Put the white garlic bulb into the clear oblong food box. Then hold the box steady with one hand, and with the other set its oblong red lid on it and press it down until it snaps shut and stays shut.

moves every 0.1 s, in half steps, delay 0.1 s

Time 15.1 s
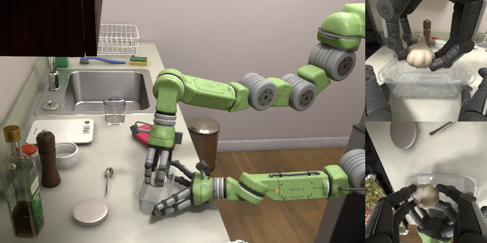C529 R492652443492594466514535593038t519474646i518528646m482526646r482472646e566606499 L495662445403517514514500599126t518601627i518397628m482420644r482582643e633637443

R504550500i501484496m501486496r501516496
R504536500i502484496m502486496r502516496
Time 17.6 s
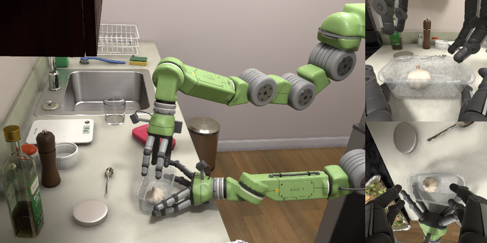C529 R492643449492594467517534592103t519440647i518559647m482559647r482441647e565603501 L495662445403517514515500599126t518601627i518397628m482420644r482582643e633636443

R492502610504522484500
R493516612505524482500
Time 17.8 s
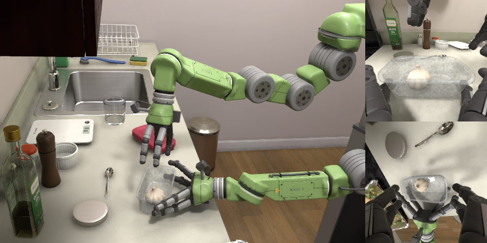C529 R490642462494595469528531591110t519437647i518563647m482563647r482437647e564603508 L495662445403517514515500599126t518601627i518397628m482420644r482582643e633637443

R492516610507524483500
R493516608507526483500
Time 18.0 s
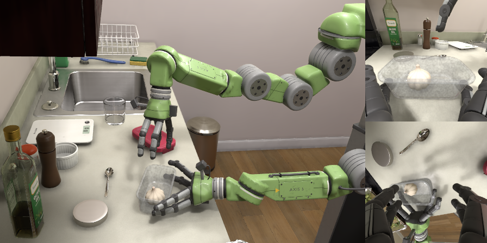C529 R489644474497596471537528589110t519437647i518563647m482564647r482437647e563603513 L495662445403517514515500599126t518601627i518397628m482420644r482582643e633637443

R493516608507526483500
R492514610506526485500
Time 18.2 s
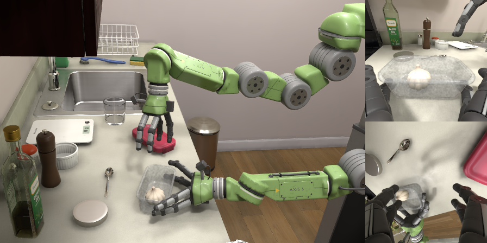C529 R488646485501596473547523585110t519437647i518563647m482564647r482437647e562602518 L495662445403517514515500599126t518601627i518397628m482420644r482582643e633637443

R494514611506524485500
R494514611507524483500
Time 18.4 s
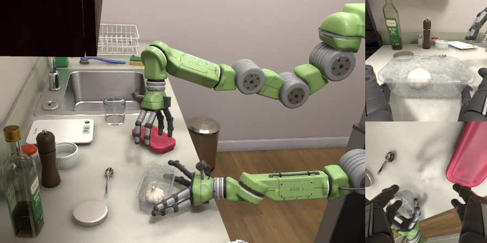C529 R487648497503597475556519581110t519437647i518563647m482564647r482437647e561602524 L495662445403517514515500599126t518601627i518397628m482420644r482582643e633637443

R494514606507524483500
R492512601506524485500
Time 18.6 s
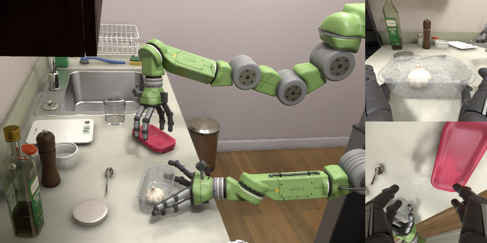C529 R487649506507597476562515577110t519437647i518563647m482564647r482437647e559600526 L495662445403517514515500599126t518601627i518397628m482420644r482582643e633637443

R495512591505522487500
R496508573505518491500
